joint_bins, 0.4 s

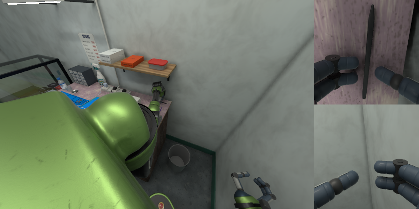R joints -13 -21 134 74 -50 26, 490 -21 824, 93 36 7, 36 -93 -1, 20, tips 0 -19 129, 12 18 131, -12 18 131. L joints 52 48 53 16 -64 155, 542 765 648, 1 0 -100, 87 49 1, 20, tips 0 19 130, 12 -18 131, -12 -18 131. Torso joints 440. Base. Head 59 41. Camera 76 74 1342, 39 64 -66, 86 -52 0

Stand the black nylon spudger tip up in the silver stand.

128 128 128 128 128 128 40 128 128 128 128 128 128 128 128 128 128 128 123 129 133 126 40 128 128 128 128 128 128 128 128 128 128 128 128 128 128 128
